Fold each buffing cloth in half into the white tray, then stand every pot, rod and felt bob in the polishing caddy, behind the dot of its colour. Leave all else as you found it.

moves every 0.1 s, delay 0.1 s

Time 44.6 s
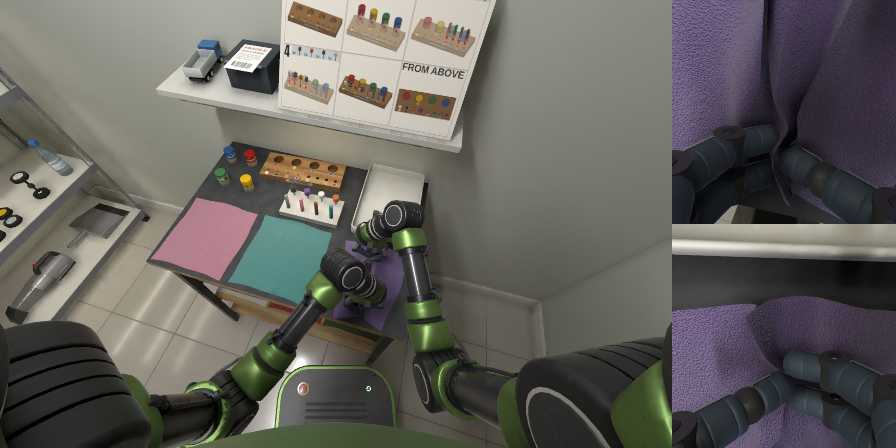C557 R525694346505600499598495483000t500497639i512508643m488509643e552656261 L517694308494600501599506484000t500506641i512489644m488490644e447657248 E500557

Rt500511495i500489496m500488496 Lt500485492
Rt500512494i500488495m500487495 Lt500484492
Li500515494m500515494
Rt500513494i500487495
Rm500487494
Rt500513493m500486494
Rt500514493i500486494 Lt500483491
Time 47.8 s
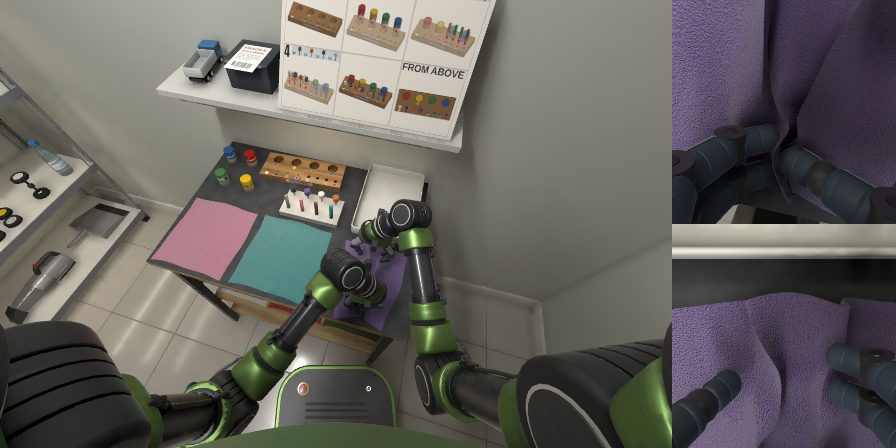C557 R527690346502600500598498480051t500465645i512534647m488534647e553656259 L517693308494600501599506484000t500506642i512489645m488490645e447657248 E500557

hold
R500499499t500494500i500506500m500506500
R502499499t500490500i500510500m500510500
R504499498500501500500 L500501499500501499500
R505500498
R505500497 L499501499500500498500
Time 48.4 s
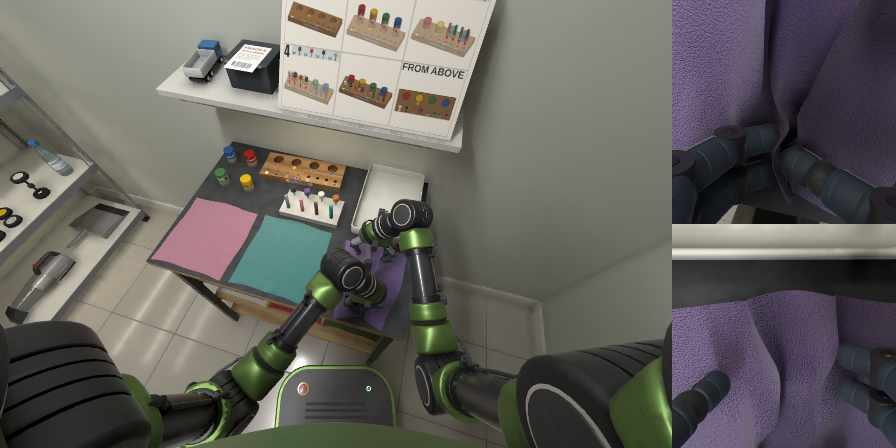C557 R528690346502600500598498480069t500456645i512542647m488542647e553656259 L517693308495600501598505484000t500506642i512489645m488490645e447657248 E500557

R504501498500501500500
R503502498i500501500 Lt500489495i500511496m500510496
R502503499 L500501499500500499500t500503501i500501500m500500499
R501505499 Lt500512504i500494502m500493502
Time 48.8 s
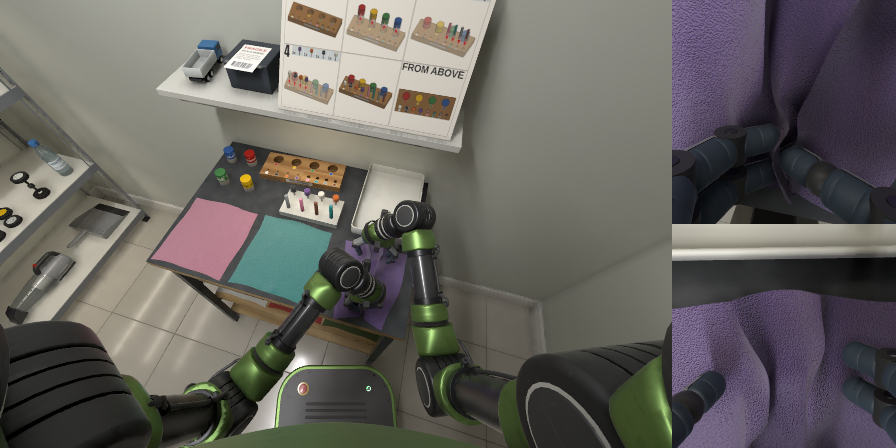C557 R529691345502600500598498479071t500456645i512543647m488543647e554656258 L517693308496600501599504484000t500506642i512489645m488490645e446657248 E500557

R500507499 L500501499500500498500t500513504i500492502m500492502
R500507499 Lt500515503i500490502m500489502
R500505499 Lt500514503i500491502m500490502
R500503499 Lt500513503i500492502m500491502
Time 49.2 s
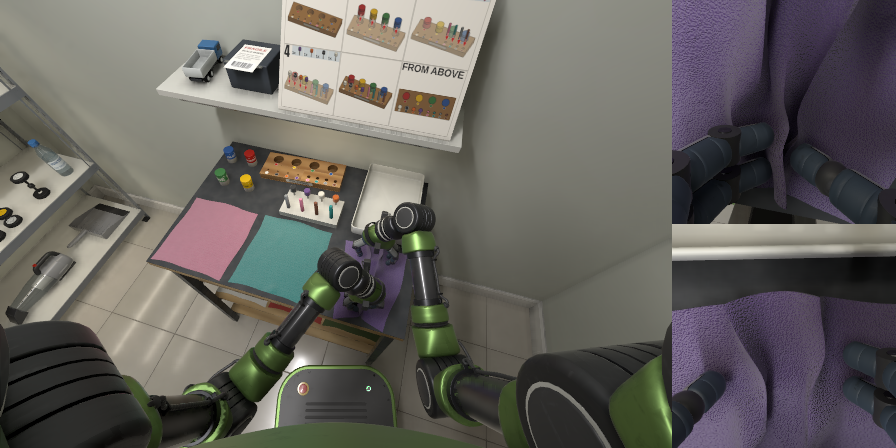C557 R529693345502600500598498479071t500456645i512544647m488543647e554656258 L518693308498600501599502484015t500516644i512483646m488483646e446657247 E500557

Lt500511503
Rt500499501 Lt500510503i500495501
Rm500501500
hold
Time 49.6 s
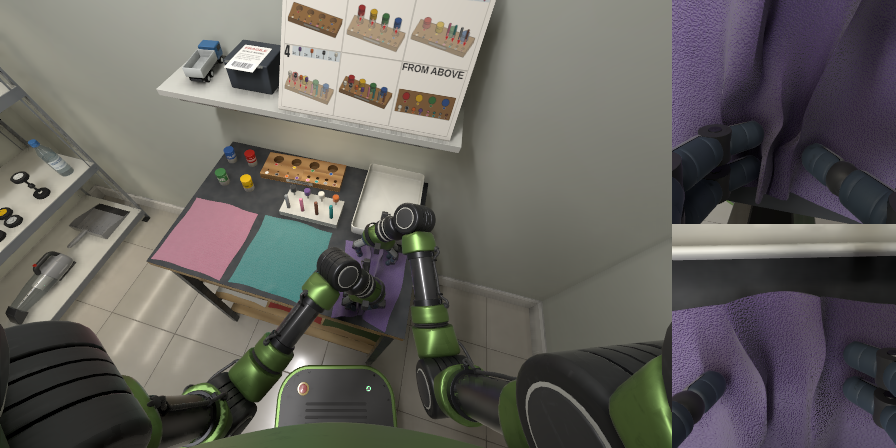C557 R529693346501600500598499479071t500456645i512544647m488543647e554656258 L518693308498600501599502484024t500520645i512478647m488479647e446657248 E500557

Lt500501500i500502499m500501499
Rt500498500 Lt500497499i500506499m500504499
Rt500496500i500502499m500502500 Li500505499
Rt500497500i500501499m500501500 Lt500500501i500502500m500502500
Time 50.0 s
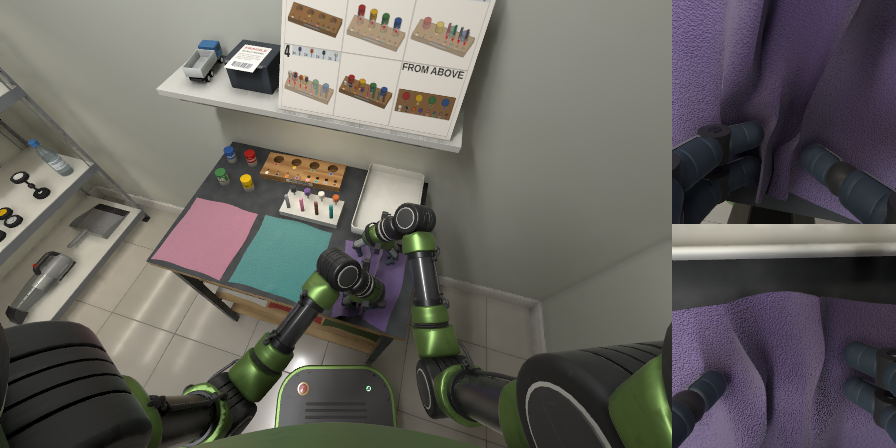C557 R529693346501600500598499479071t500455645i512544647m488544647e554656258 L518693308498600501599502484021t500519644i512481646m488479646e446657248 E500557

Rt500494500i500505500m500504500 Lt500505501i500496500m500498500
Rt500496500i500501500m500502500 Lt500503501i500497500m500500501
Rt500491500i500504500m500507500 Lt500509501i500494500m500495500
Rt500493500i500499500m500504500 L499503500500501500500t500507501i500499500m500498500
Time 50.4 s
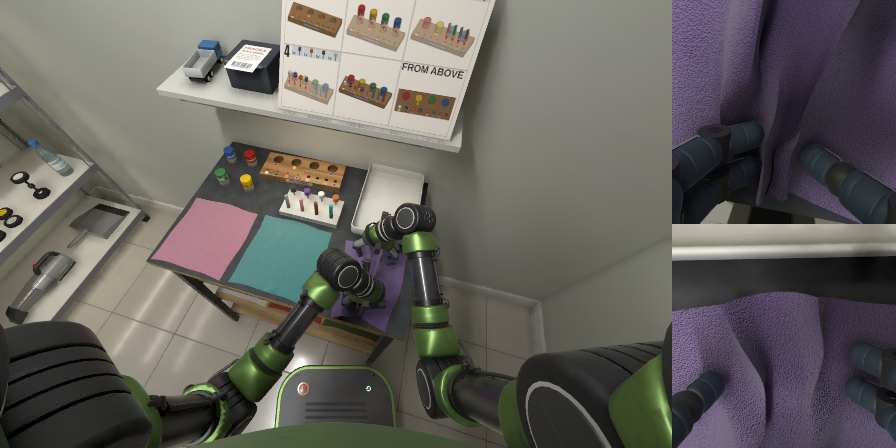C557 R529693346501600500598499479075t500455645i512547646m488546647e554656258 L518693308498600501599502484023t500519644i512479646m488479646e446657248 E500557

Rt500488500i500504500m500509500 Lt500514501i500494500m500491500
Rt500491500i500499500m500504500 Lt500512502i500497501m500494501
Rt500485499i500504500m500508499 Lt500517502i500490501m500488501
Rt500489499i500502500m500500499 Lt500513502i500494501m500492501
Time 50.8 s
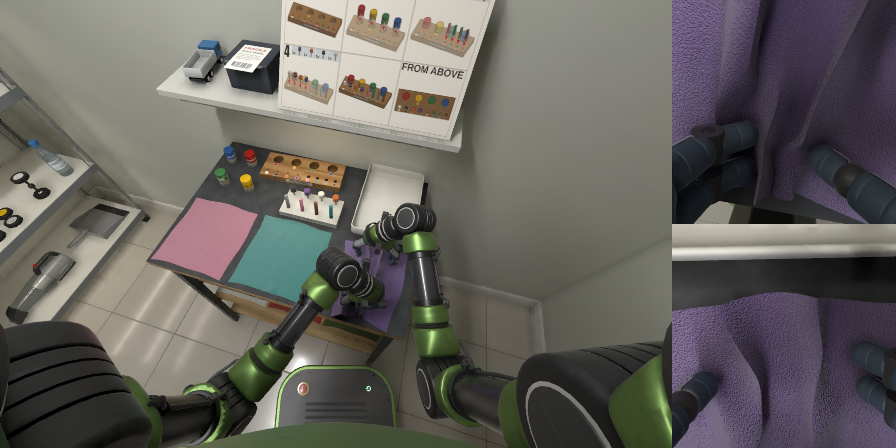C557 R529693346501600500598499479084t500449646i512548646m488553647e554656258 L517693308498600501599502483034t500526644i512475646m488474646e446657248 E500557

R499502499500501500500t500486498i500505500m500501500 Lt500519501i500488500m500486500
R499502499t500491499 Lt500515501i500492500m500491500
Rt500492499i500507500m500502500 Lt500518501i500488500m500488501
Rt500502501i500508501m500502501 Lt500516501i500490500m500491501
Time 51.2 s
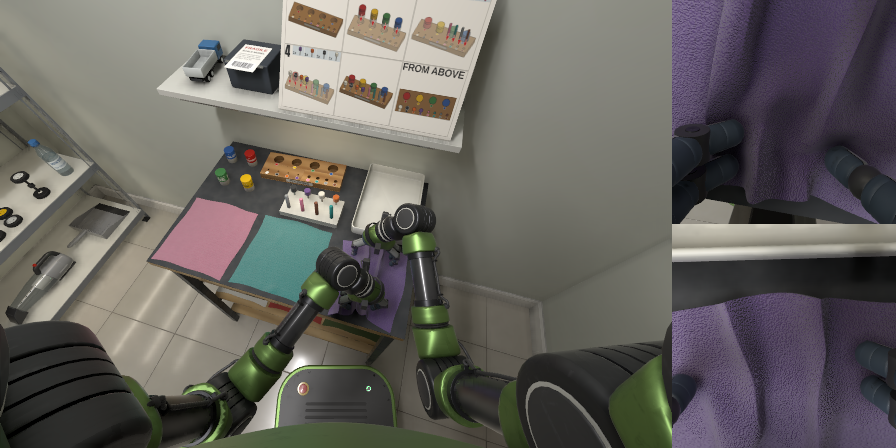C557 R529693346501600500598499478099t500437644i512551646m488554646e554656258 L517693308499600501599501483051t500534645i512467646m488464646e446657248 E500557

Rt500505501i500510500m500503500 L501503498499501501500t500517500i500490500m500491500
Ri500511500 Lt500515500i500496500m500491500
Ri500513499m500502500 Li500501500
Lt500494500i500506500m500505500
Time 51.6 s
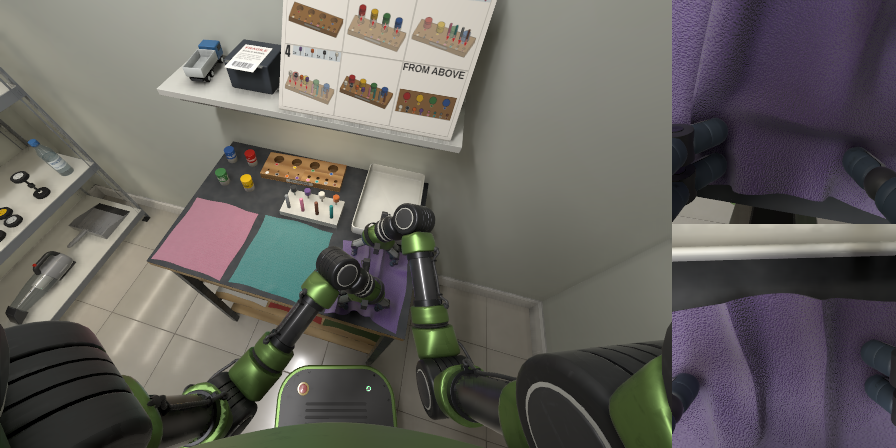C557 R529693346501600500598499478101t500439645i512557647m488557646e554656258 L518693308499600500598501482071t500546645i512459646m488456646e446657248 E500557

Rt500500501i500512498m500503500 Lt500482498i500512499m500515499
Rm500502500 Lt500475496i500516498m500520498
Rt500498501i500501500m500506500 Lt500481497i500511498m500515498
Ri500495501 L499502499500501500500t500495500i500502500m500506500
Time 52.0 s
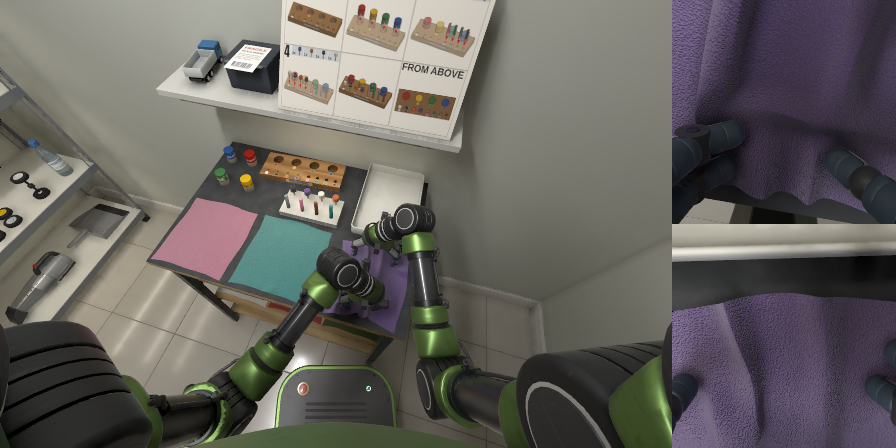C557 R529693346501600500598499478107t500438646i512567646m488557647e554656258 L517693308498600500598502482039t500526642i512472645m488466645e446657248 E500557

Rt500497500i500496501m500509500 Lt500516503i500486502m500493501
Rt500496500m500508500 Lt500517503i500487502
Rt500494499i500501500m500509499 Lt500516502i500489501
Rt500494499m500506499 Lt500516502i500490501m500492501
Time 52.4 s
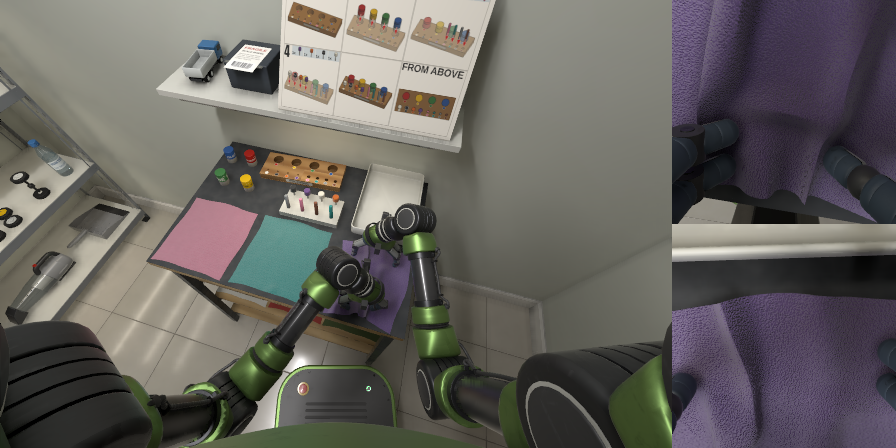C557 R529693346500600500597500478112t500436646i512564646m488567647e554656258 L517693308498600500598501481055t500535645i512463646m488462646e446657248 E500557

Rt500492499i500503500m500505499 Lt500517501i500490500m500491501
Lt500518500i500490500m500491500
R499501499500501499500t500493499i500505500m500504499 Lt500518499i500490499m500490499
Rt500494499i500505500m500499500 Lt500516499m500492500
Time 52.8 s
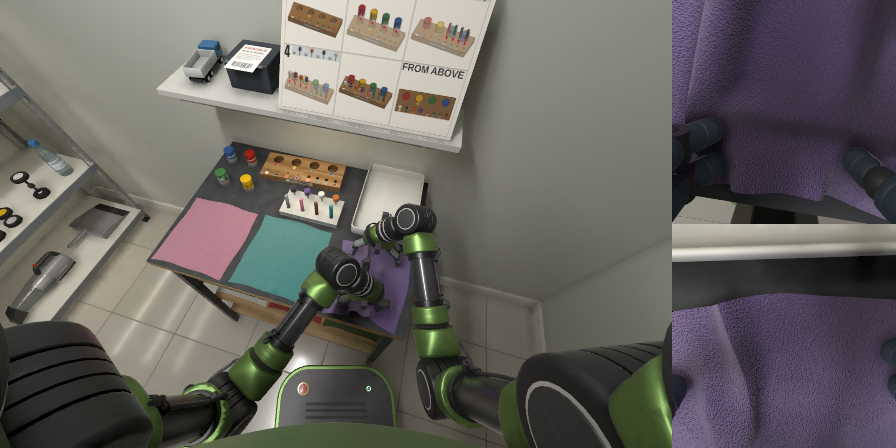C557 R529693346500600500597500477122t500430646i512567646m488572646e554656258 L517693308499600500598501481078t500551645i512454647m488456646e446657248 E500557

Rt500493499i500505500 L499503500500501500500t500512499i500485499m500484499
Rt500495499i500504500m500498501 Lt500513499i500483499m500484499
Lt500513499i500482499m500485499
Rt500500501i500499501m500497501 L500503499t500513498i500480498m500491499
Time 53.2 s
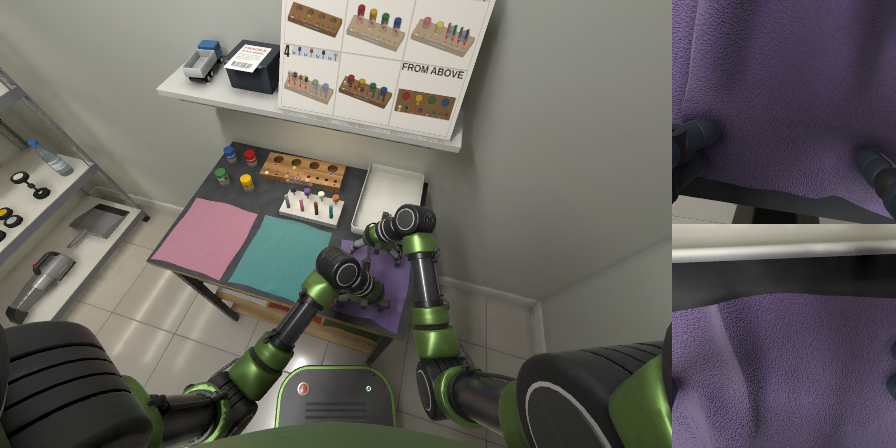C557 R529693346501600501597500477126t500425645i512572646m488570646e554656257 L517693308499600500598501480088t500553646i512453646m488442646e446657248 E500557

Rt500508503i500492502m500493502 Lt500513498i500481498m500496499
Rt500516504i500486503m500487503 Lt500501500i500496500m500500501
Rt500525506i500481504m500482504 Lt500483502i500513501m500512502
R500502499i500485503 Lt500470501i500524500m500521502
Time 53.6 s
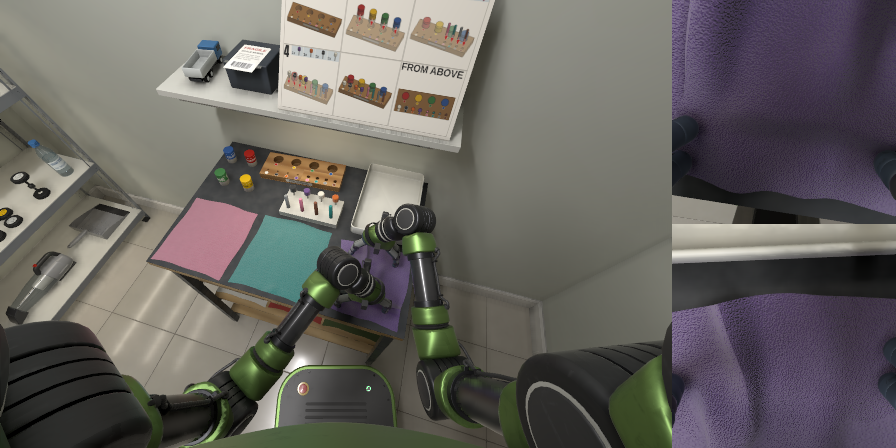C557 R529693346500600501597500477112t500434648i512563649m488562649e554656258 L518693308498600500598502480103t500561645i512443646m488438646e446657248 E500557

Rt500513502i500492501m500491501 Lt500465498i500528499m500526501
Rt500505500i500499500m500498500 L499503499500500500500t500472497i500524499m500521500
Rt500500499i500503499m500501499 Lt500482496i500516498m500521498
Rt500498499i500504499m500502499 Lt500494499i500510499
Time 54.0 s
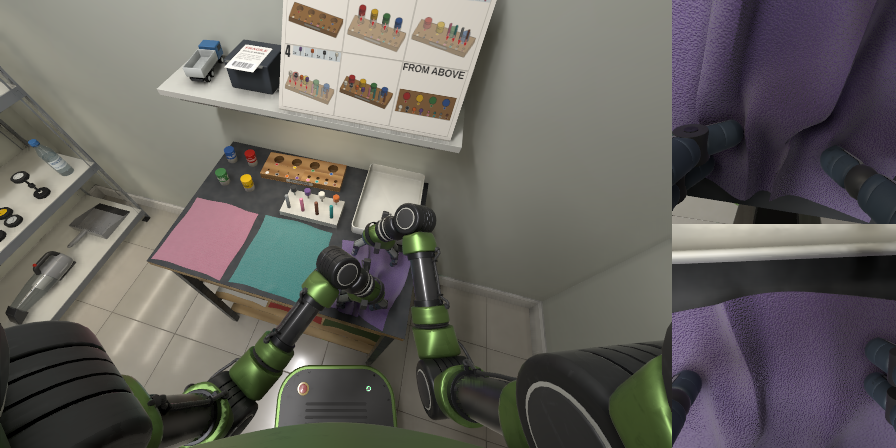C557 R529692346501600501597499477102t500439649i512558650m488558649e554656258 L517693308498600500598502480047t500526643i512472645m488452647e447657248 E500557

Rt500497498i500505498m500503498 Lt500500501i500505500
Rt500496498m500504498 Lm500513500
R501504498499500500500 Lt500502501
Rm500501500 Li500500501m500509500
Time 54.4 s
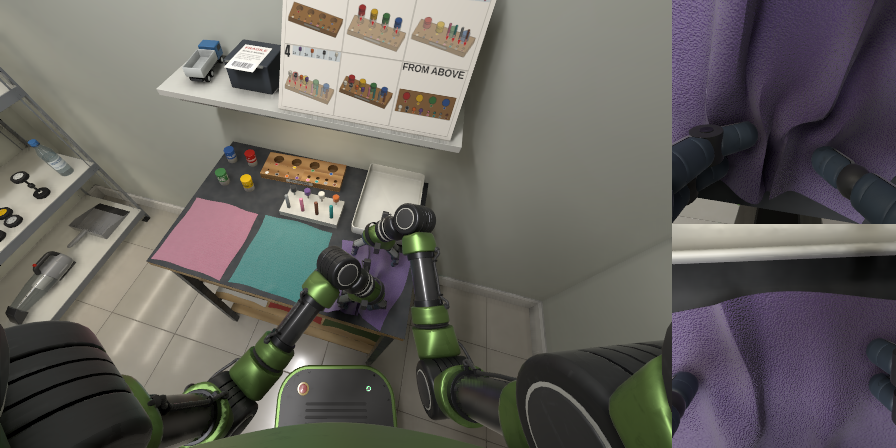C557 R529693346501600500597499477106t500437647i512558648m488561647e554656258 L517693308498600500598502480041t500526644i512476645m488459646e447657248 E500557

Lt500503501i500499501
Ri500505499 Lt500503501m500508500
R500502498 Lt500505502i500497501m500507501
R500501498t500497499m500500499 L501500499t500514502i500487502m500498501
R500499499500501500500 L501498499500501499500t500526502i500473502m500488501
R499496499500501499500i500502499m500501499 L501495499500502500500t500529500i500469500m500483500
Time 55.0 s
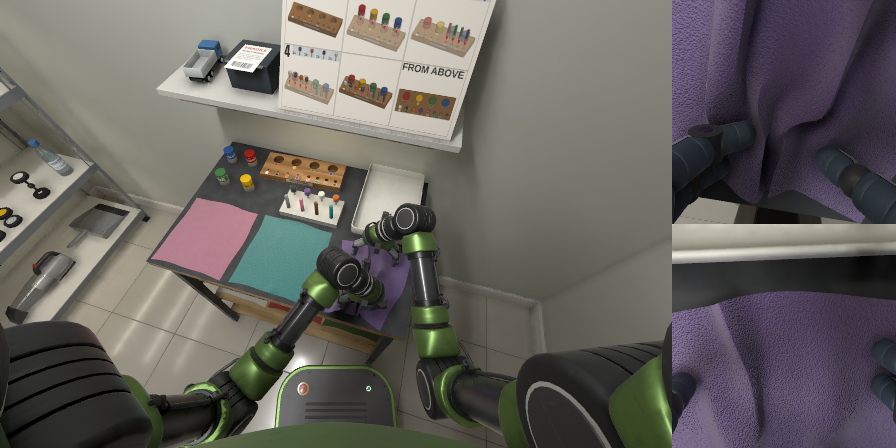C557 R529693346501600500597499477109t500436647i512562648m488561647e554656258 L517693308498600500598502480051t500533646i512470647m488459647e446657248 E500557

R498493499500502499500 L500492499500504500500t500525499i500472498m500483499
R498491499500502499500t500494499i500507499m500509500 L499489499500504500500t500512499m500491499
R498490499500502499500 L499488499500504500500t500503500i500495499
R499490499499502499500 L500488499500504501500t500499500i500501500m500500499
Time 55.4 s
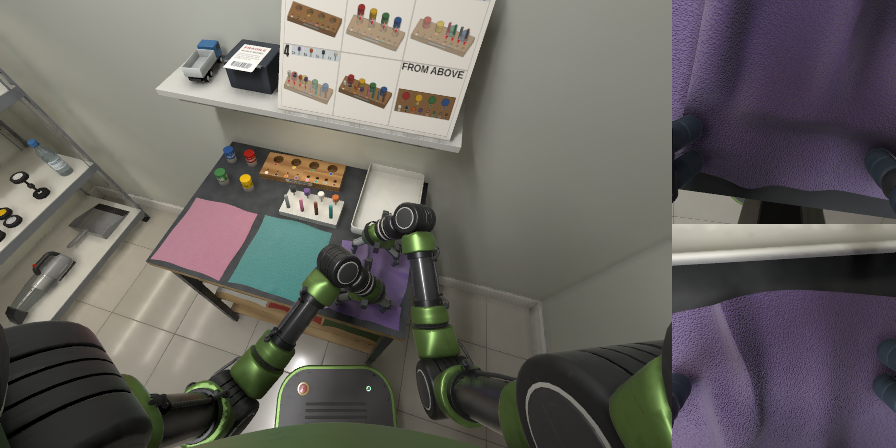C557 R529691345502600500597499474118t500431646i512567647m488567647e554656258 L517690308498600500597502476102t500560646i512440646m488442647e447657249 E500557

R499491500500502499500i500502500 L500489499t500498500i500503501m500502500
R499493500500502500500 L500491499500503500500t500499500i500502500m500501500
R499495500 L500494499
Lm500499500
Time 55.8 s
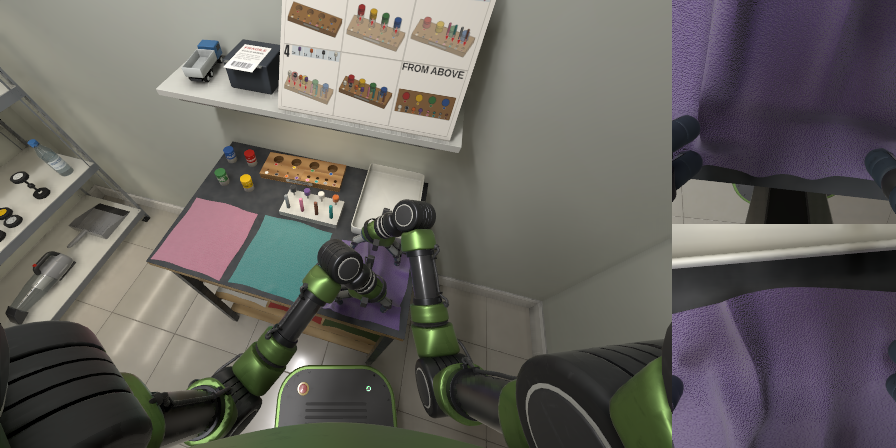C557 R528688345502600500596498472124t500429645i512570646m488570647e553656258 L517687308498600500596503473099t500559646i512442647m488443646e448657250 E500557

hold
hold
R499501499500500499500 L496501501500500499500
R498503499499500498500 L493503502500500498500
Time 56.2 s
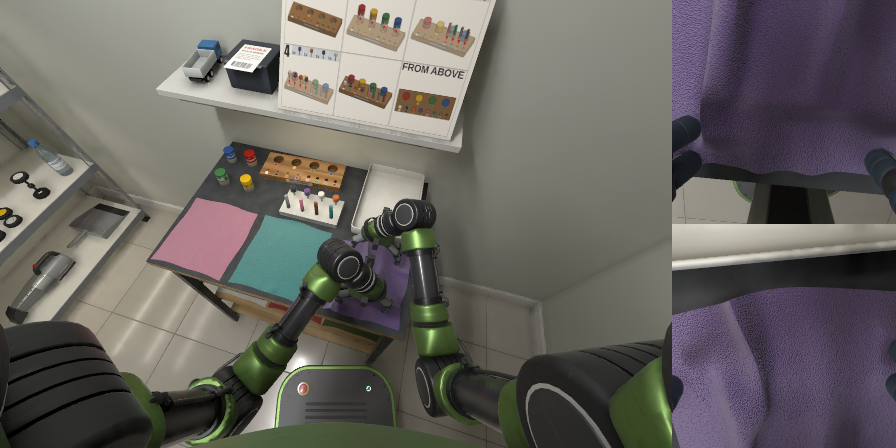C557 R528688346502600500596498472124t500429645i512570646m488570647e553656259 L517686308498600500596502472099t500559646i512443646m488442646e448657250 E500557

R497506499 L488506502499500497500
R497508500499500498500 L486508503499500496500
R497509500 L487511502499500496500
R498508500 L489512502
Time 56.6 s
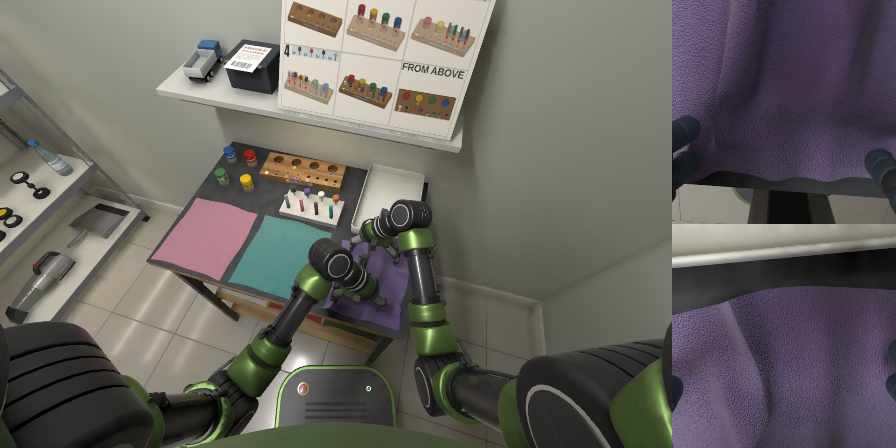C557 R528690346505600498596495472124t500429645i512570646m488570647e553656259 L513689309502600499596498472099t500559646i512443646m488442646e446657247 E500557

R499507499 L493512501
R500506499 L496510500
hold
L499503499
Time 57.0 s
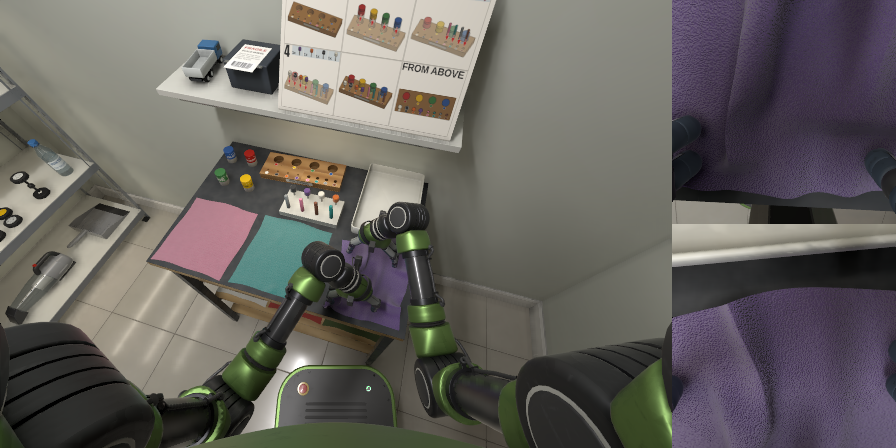C557 R527692346505600498596495472124t500429645i512570646m488570647e553656259 L511692310503600499596497472099t500559646i512443646m488442646e445657246 E500557

R499501500 L498501500i500499500
R497501500 L496501500
R495500501 L494501501
R493500502 L491501502
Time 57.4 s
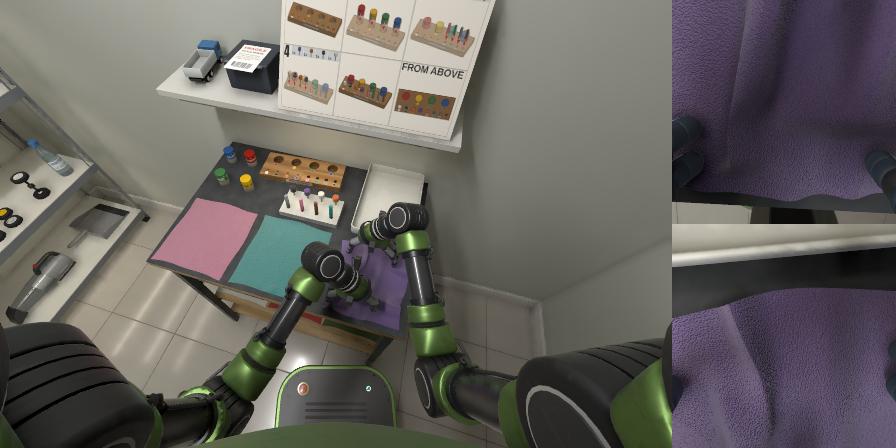C557 R527692346504600499596496472123t500430645i512570646m488570647e553656259 L510692310503600499596497472098t500559646i512443646m488444646e444657246 E500557

R491500503t500499500 L490501502m500497500
R490500503 L489501502m500495500
R490500503 L489501502i500499501m500494500
R490501503t500498500 L489501502i500499500m500492500
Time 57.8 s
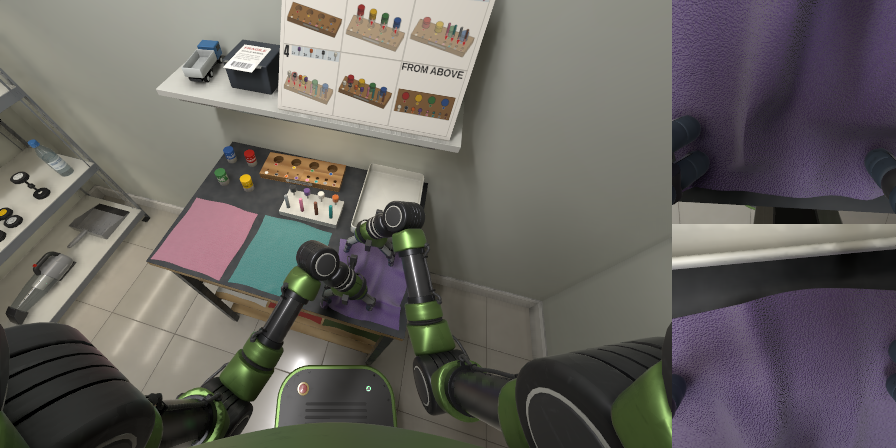C557 R524692347504600499596496472123t500431646i512570646m488570647e552656260 L507692311503600499596497472097t500559646i512442647m488447647e444657245 E500557

R492501502t500497499 L491501502m500491500
R494501501 L493501501i500501500m500491499
R496501500500500499500t500496499 L495502501m500491499
R497500500
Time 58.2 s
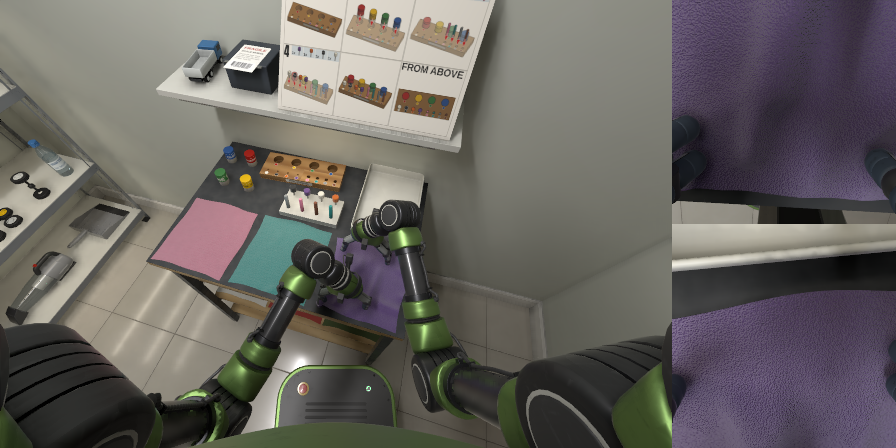C557 R522692348504600499596496472123t500430646i512570646m488570647e552656261 L505692311503600499596497472098t500559646i512442647m488444647e444657245 E500557

R498499500 L498500500m500491499
R498498500t500497499 L498498500m500491498
R498495500 L499495500i500499500
R499492499t500498499 L500492499500500500500m500501500
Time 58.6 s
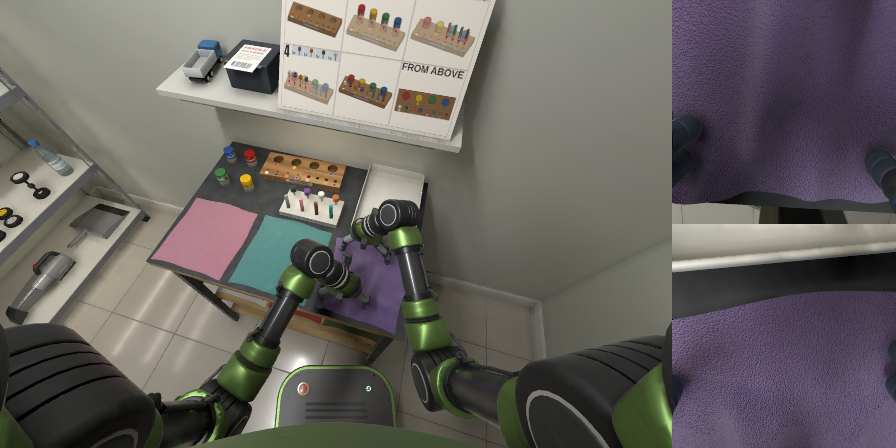C557 R522692348505600499596495472126t500427646i512570646m488570647e552656261 L505692311503600499596497472102t500559646i512443647m488436646e444657245 E500557

R501491499t500500499 L502491498m500505501
R503491498t500504500i500495500m500496500 L504491497501500502500t500496500i500504500m500506501
R505492498t500513500i500488500m500488500 L508492495t500488500i500511500m500513501
R508493498501500501500t500513501i500488500m500488500 L512493493501500502500i500511500m500512500
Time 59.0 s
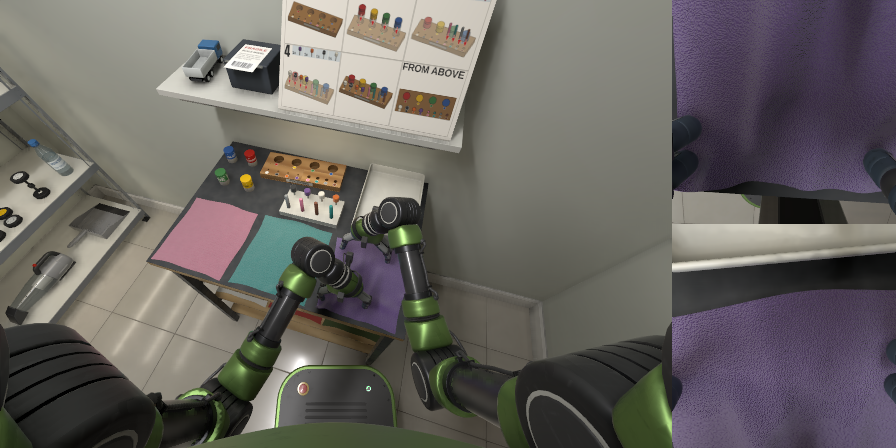C557 R523689348505600499596495472115t500432645i512564647m488565647e552656262 L506689311501600500596499472092t500554646i512446647m488443647e444657246 E500557

R510494498t500512500i500488500m500489500 L517494491501500502500t500489500i500511500m500512500
R512495498501500502500t500512500i500488500m500489500 L519495490501500503500t500488500i500512500m500511500
R511496498t500512500i500488500m500489500 L517497491t500488500i500512500m500512500
R508498498t500512500i500488500m500489500 L512498493500500502500t500488500i500512500m500512500
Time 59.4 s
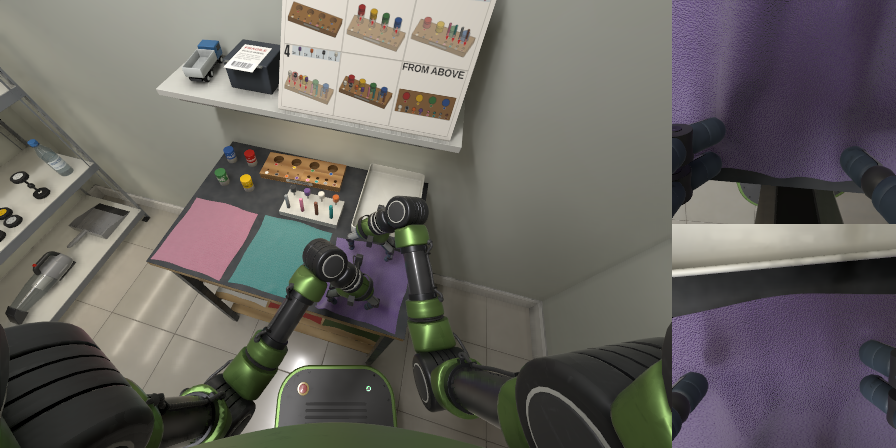C557 R526687347503600500596497472084t500448646i512549647m488550647e553656261 L512687308498600501596502472062t500539646i512461647m488458647e446657247 E500557

R505499499t500512500i500488500m500489500 L507499496t500488500i500512500m500512500
Rt500512500i500488500m500488500 Lt500495500i500505500m500512500
Rt500512500i500488500m500488500 Lt500495500i500506500m500505500
Rt500512500i500488500m500488500 Lm500505500
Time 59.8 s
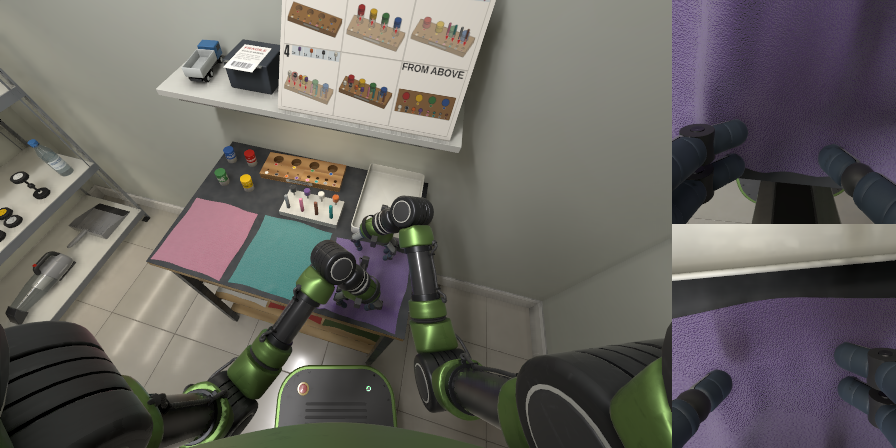C557 R527687347503600500596497472056t500463646i512535647m488537647e553656260 L514687307497600500596503472042t500530646i512470647m488471647e446657248 E500557

Rt500503500i500498500m500498500 Lt500493498i500505499m500503499
Rt500511497i500491498m500491498 Lt500499500i500502500m500502500
Rt500502500i500499500m500498500 Lm500501500
Rt500510498i500492499m500492499
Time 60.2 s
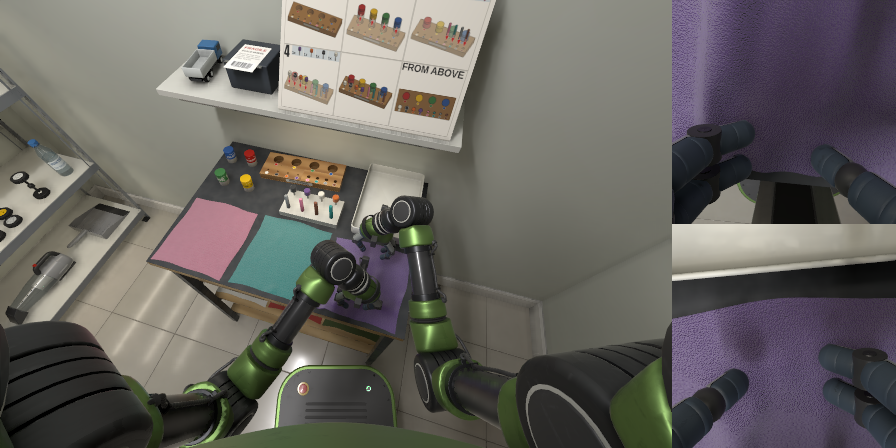C557 R527687347503600500596497472037t500473644i512527646m488528646e553656261 L514687307498600500596502472035t500526645i512474647m488473647e446657248 E500557

Rt500499501i500500501m500500501 Lt500501500
R499500499500501500500t500505499i500496499m500496499 L500500499500501500500
R499502499t500497501i500502500m500500501 L500502500
R500504499500502500500 L499504501500502500500
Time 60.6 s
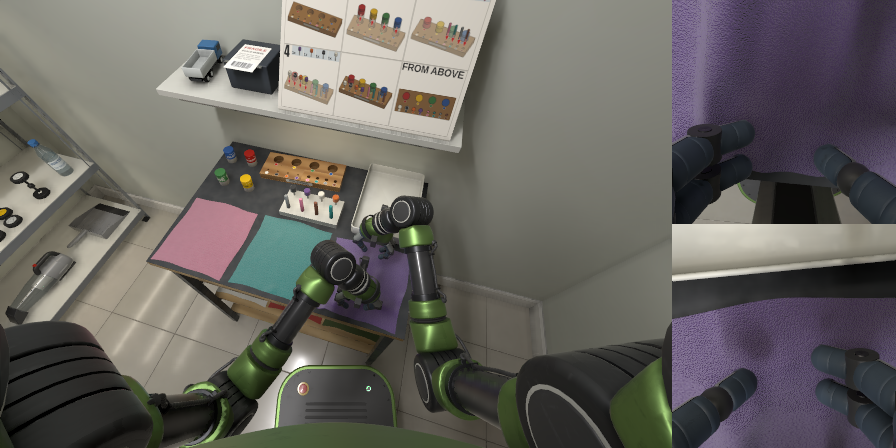C557 R527687347503600500596497471032t500476644i512524646m488525646e553656260 L514688307498600500596502471036t500527645i512474647m488474647e446657248 E500557

R500506499500503500500i500502501 L499507501501503500500
R500508499500504500500 L499508501501504500500
R500509499 L499509501
R500509499500502500500 L499509500500502500500
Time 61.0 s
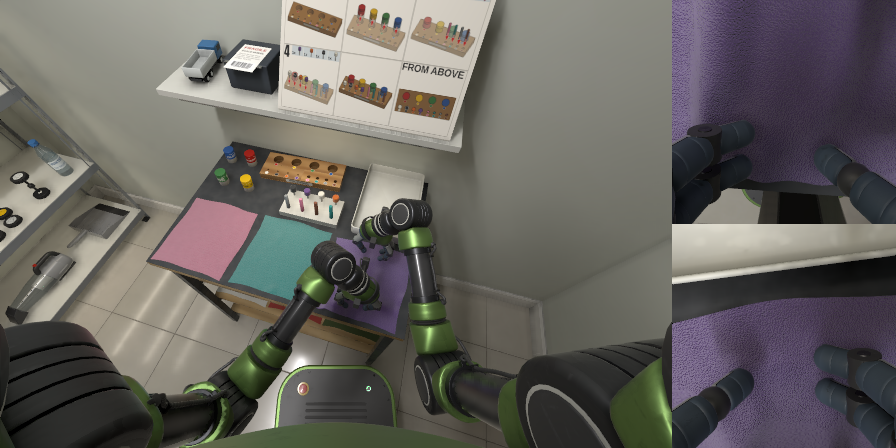C557 R527690347503600499595497468036t500473645i512526647m488526647e553656259 L513690308497600501595503468036t500527645i512474647m488474647e446657248 E500557

R500509499 L499509500
R500508499 L500508499
R500506499 L500506499
L500504499
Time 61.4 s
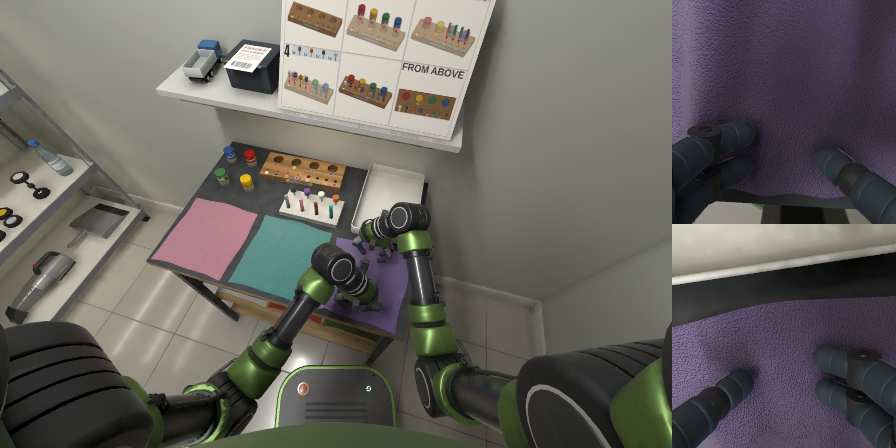C557 R527693347503600499594497467036t500473645i512526647m488526647e553656259 L514693308498600501594502467035t500526645i512474647m488474647e446657248 E500557

R500503499
hold
Rt500499501m500500499 Lt500502501
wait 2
Rt500504501i500495500m500495500 Lt500497501i500506500m500505500
R500503499499500498500m500496500 L499503500500500502500t500496501
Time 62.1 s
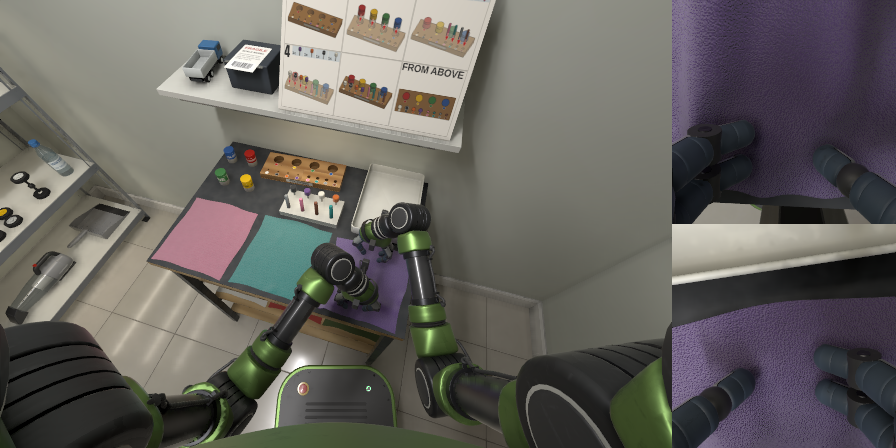C557 R527693348502600500594498467035t500474645i512526647m488526646e553656259 L514693309498600501594502467035t500526645i512474647m488474647e446657248 E500557

Rt500505500i500495500m500496500 Li500506500m500505500
R501504499t500500499i500495500m500496500 L499504500t500501500i500506500m500505500
R502504499499500498500t500499500i500495500m500496500 L498505500501500502500i500506500m500505500
Ri500495500m500496500 L499505500501500503500i500506500m500505500
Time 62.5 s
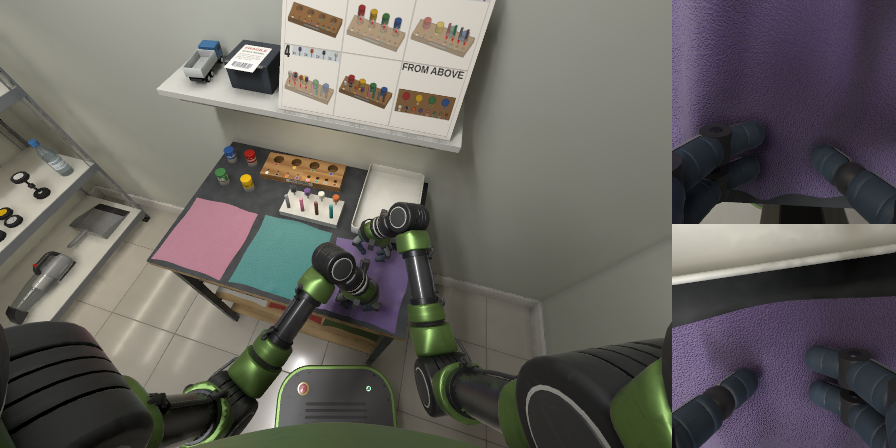C557 R527693348503600500594497467028t500475645i512520647m488521646e553656259 L514693309498600501594502467028t500526645i512482647m488480647e446657249 E500557

R501504499499500498500i500495500m500496500 Li500506500m500505500
R501504499i500495500m500496500 Li500506500m500505500
R501504499499501498500i500495500m500496500 Li500506500m500505500
Ri500495500m500496500 L499504500501500502500i500507500m500505500
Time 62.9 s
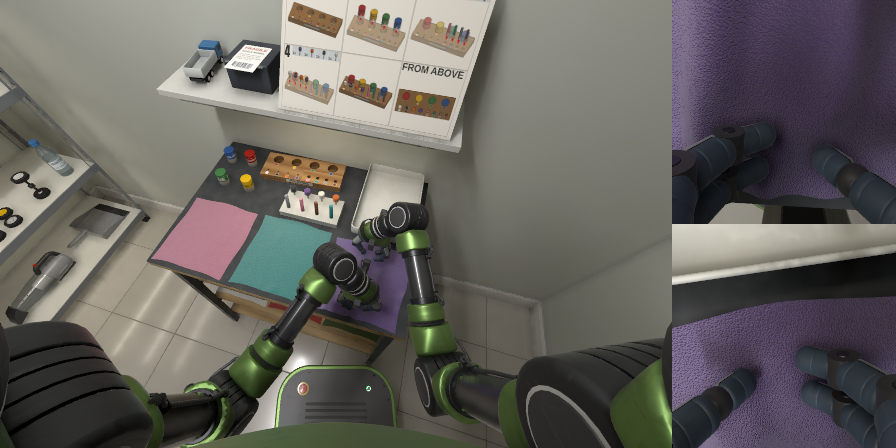C557 R527693348504600499594496467024t500475645i512515647m488517646e553656260 L514693309497600501594504467023t500526645i512487647m488485647e447657249 E500557

R501504499499500497500i500494500m500496500 L499505499i500504499m500506500
Ri500494500m500496500 L499505499501500503500i500502499m500506500
R502505499i500494499m500496500 Lm500506500
R502505499498500498500i500494499m500495500 Lm500506499
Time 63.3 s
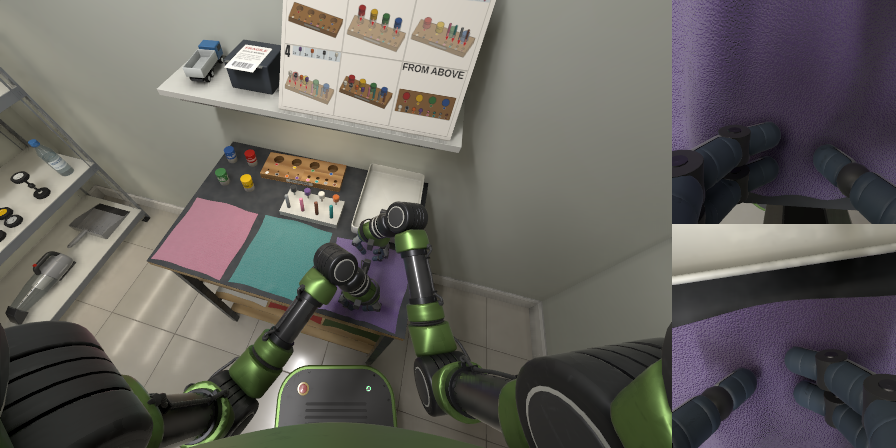C557 R527693348505600499594495467018t500475645i512508647m488512646e553656260 L514693309495600502594505467018t500526645i512490647m488492647e447657249 E500557

Ri500495500m500495500 Lt500501501m500506500
Ri500496500m500495500 Lm500506500
R501506499499501497500i500497500m500495500 L499506500500500503500t500499500i500503499m500501499
Rm500495500 Lt500495499i500506498m500504497
